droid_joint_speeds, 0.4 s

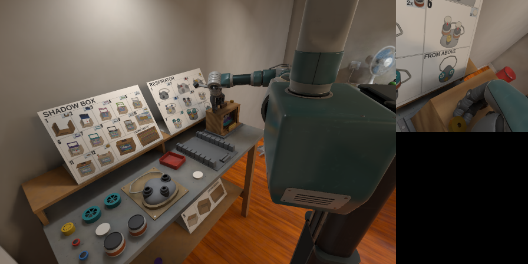R joints 104 105 -109 104 -132 85 -88, 332 -629 1007, 1 1 -100, 2 -100 -1, 18, tips 14 31 123, 24 65 125, 6 63 124, -10 40 61, -21 41 55. Torso joints 755. Base. Camera 168 385 1447, 22 -84 -50, -97 -23 -4

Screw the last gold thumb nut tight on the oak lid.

[-0.16, -0.63, 0.00, -0.82, 0.75, 0.83, 1.67, 0.97, 0.000, 0.000, 0.000, 0.000, 0.000, 0.000, 0.000, 0.000, 0.000, 0.000, 0.003, -0.006, -0.002, 0.001, -0.009, 0.002, 0.000, 0.000, 0.000]
